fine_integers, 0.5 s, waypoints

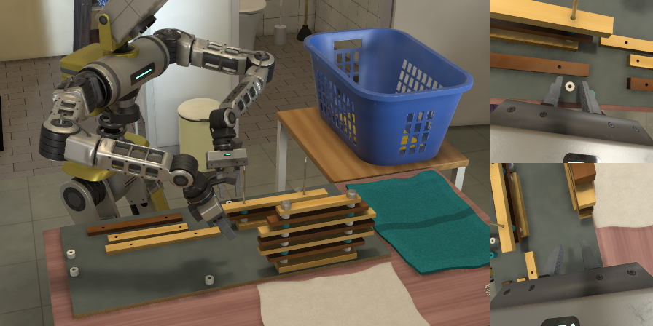R 550 -307 123, 36 35 -87, 70 -72 0, 33. L 422 -62 56, 33 -42 -85, -78 -62 0, 34. Base. Camera 1239 -1577 1112, -40 78 -49, 89 46 1
54990,-30733,12283,-26492,-10739,-7063,3289,42248,-6160,5592,25282,-12224,7194,3362,0,0,0

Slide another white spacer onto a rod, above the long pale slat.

53917,-38074,6340,-26305,-10673,-7434,3236,42265,-6212,5632,25287,-12226,7197,3362,0,-1,0
